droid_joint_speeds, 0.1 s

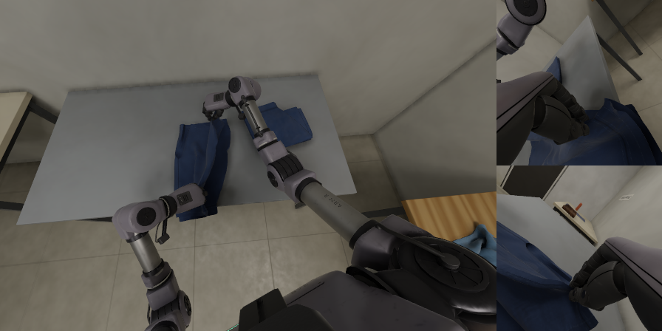R joints 47 -5 62 46 -78 -64, 694 -69 128, 21 29 -93, 35 87 35, 0, tips 14 38 125, 21 50 125, 5 49 127, -11 47 121, -28 48 110. L joints 5 8 116 -130 100 102, 386 96 103, 25 -6 -97, 4 100 -5, 0, tips 14 -38 125, 21 -52 126, 5 -52 127, -11 -48 122, -28 -48 109. Torso joints 438. Base. Head -25 69. Camera 211 -24 726, 33 -15 -93, -42 -91 0

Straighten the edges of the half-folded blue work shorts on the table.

[0.17, -0.13, -0.15, 0.15, 0.18, 0.02, 1.00, 0.000, 0.000, 0.000, 0.000, 0.000, 0.000, 0.000, 0.000, 0.000, 0.000, 0.000, 0.000, 0.000, 0.000, 0.000, 0.06, 0.37, 0.09, 0.33, -0.22, 0.27, 1.00, 0.000, 0.000, 0.000, 0.000, 0.000, 0.000, 0.000, 0.000, 0.000, 0.000, 0.000, 0.000, 0.000, 0.000, 0.000, 0.000, 0.000, 0.000, 0.00, 0.00, 0.00]
